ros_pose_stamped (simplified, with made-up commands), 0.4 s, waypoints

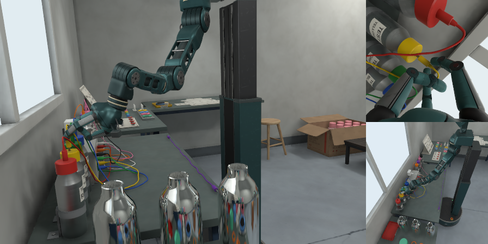R 600 385 248, 89 -1 -46, 46 0 89, 27, tips 0 30 106, 15 9 152, -16 9 152. Base. Camera 497 1277 447, -25 -95 -20, -96 26 -5
pose: {position: {x: 0.5996, y: 0.3847, z: 0.2484}, orientation: {x: 0.605, y: 0.601, z: 0.366, w: 0.372}}
gripper: {position: 0.0270}
thumb: {thumb_x: 0.0000, thumb_y: 0.0295, thumb_z: 0.1065}
index: {index_x: 0.0154, index_y: 0.0089, index_z: 0.1525}
middle: {middle_x: -0.0156, middle_y: 0.0090, middle_z: 0.1525}
base: {forward: 0.0000, left: 0.0000, turn_left: 0.000}

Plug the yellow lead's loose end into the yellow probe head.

pose: {position: {x: 0.6005, y: 0.3844, z: 0.2523}, orientation: {x: 0.605, y: 0.601, z: 0.366, w: 0.372}}
gripper: {position: 0.0267}
thumb: {thumb_x: 0.0000, thumb_y: 0.0294, thumb_z: 0.1066}
index: {index_x: 0.0157, index_y: 0.0092, index_z: 0.1524}
middle: {middle_x: -0.0156, middle_y: 0.0088, middle_z: 0.1525}
base: {forward: 0.0001, left: 0.0000, turn_left: 0.000}
